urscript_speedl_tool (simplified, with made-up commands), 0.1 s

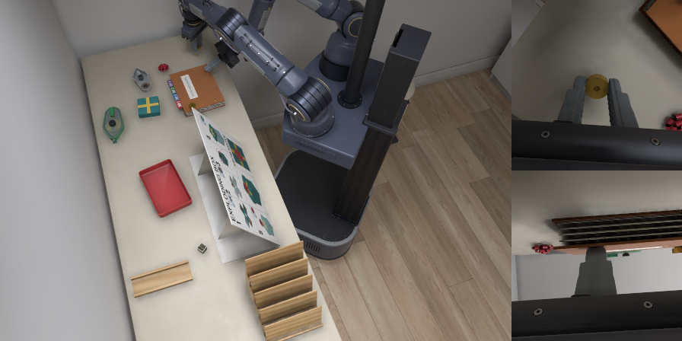R -181 1350 1302, -79 49 -37, 43 0 -90, 0. L -231 1339 1416, 0 100 0, -53 0 -85, 23. Base. Camera 1394, 0 85 52, 100 0 0

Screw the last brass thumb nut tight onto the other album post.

right: speedl(in_tool([0.000, 0.000, 0.000, 0.00, 0.00, 0.00]), a=5)
right: rq_move(254)
left: speedl(in_tool([-0.012, 0.115, -0.016, 0.01, -0.01, -1.18]), a=5)
left: rq_move(255)
set_base([0.000, 0.000, 0.00])
